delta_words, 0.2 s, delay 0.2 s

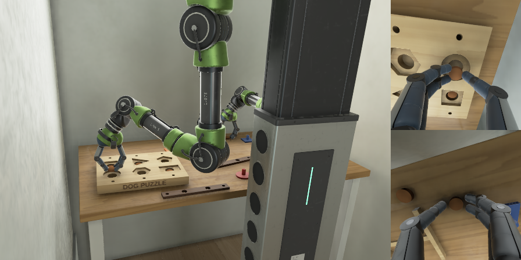R 193 545 1599, 0 100 0, 98 0 19, 35, tips 0 -27 145, 12 25 147, -12 25 147. L -294 499 1063, 0 100 0, -95 0 -31, 19, tips 0 20 145, 12 -16 146, -12 -15 146. Base. Camera 563, 1 31 95, 100 -4 0

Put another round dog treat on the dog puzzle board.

R right 0 close 1t500500500i500500500m500500500 L left 1 down 12 near 3 tipaway 0 close 15t500493498i500505498m500506498 B500500500
